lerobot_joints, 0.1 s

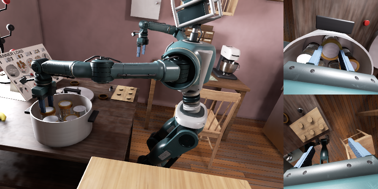R joints 129 63 -115 112 110 -94 45, 395 -301 287, -1 0 -100, 0 -100 0, 100. L joints 88 39 -101 43 -82 80 -164, 600 409 115, 2 0 -100, 22 -98 0, 48. Torso joints 402. Base. Camera -23 942 588, 26 -86 -44, -93 -34 12
{"right_j1.pos": 128.8, "right_j2.pos": 63.2, "right_j3.pos": -114.8, "right_j4.pos": 111.5, "right_j5.pos": 109.7, "right_j6.pos": -94.3, "right_j7.pos": 45.3, "right_grip.pos": 91, "left_j1.pos": 88.2, "left_j2.pos": 38.9, "left_j3.pos": -101.1, "left_j4.pos": 43.0, "left_j5.pos": -82.0, "left_j6.pos": 80.0, "left_j7.pos": -164.0, "left_grip.pos": 44, "t1.pos": 401.7, "forward.pos": 0.0, "left.pos": 0.0, "turn_left.pos": 0.0}

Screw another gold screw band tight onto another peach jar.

{"right_j1.pos": 128.6, "right_j2.pos": 62.4, "right_j3.pos": -114.7, "right_j4.pos": 110.8, "right_j5.pos": 110.0, "right_j6.pos": -94.4, "right_j7.pos": 45.2, "right_grip.pos": 91, "left_j1.pos": 86.6, "left_j2.pos": 37.8, "left_j3.pos": -101.3, "left_j4.pos": 40.9, "left_j5.pos": -81.7, "left_j6.pos": 79.6, "left_j7.pos": -166.8, "left_grip.pos": 44, "t1.pos": 400.4, "forward.pos": 0.0, "left.pos": 0.0, "turn_left.pos": 0.0}
